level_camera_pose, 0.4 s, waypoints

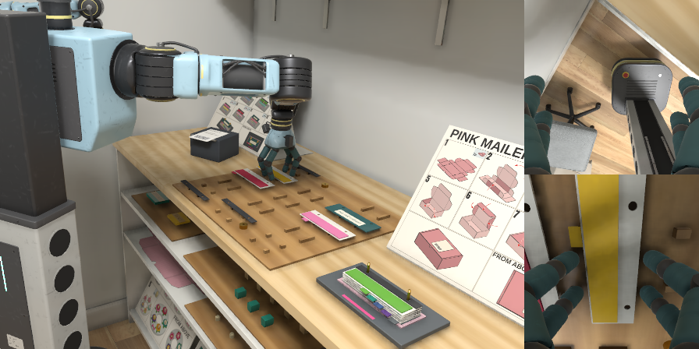R 67 514 1347, 0 100 -1, 85 1 53, 55, tips 19 -36 131, 19 35 131, -19 35 131, -19 -35 131. L -485 301 1480, 0 100 0, 92 0 -39, 112, tips 19 66 131, 19 -66 131, -19 -66 131, -19 66 131. Base. Camera 538, 1 36 93, 100 -4 0
R517629587500600499585501553055t500500500i500500500m500500500r500500500 L379575620500600500592500461112t500500500i500500500m500500500r500500500 B500500500

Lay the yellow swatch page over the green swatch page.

R517629587500600500585501553049t500505500i500495500m500495500r500505500
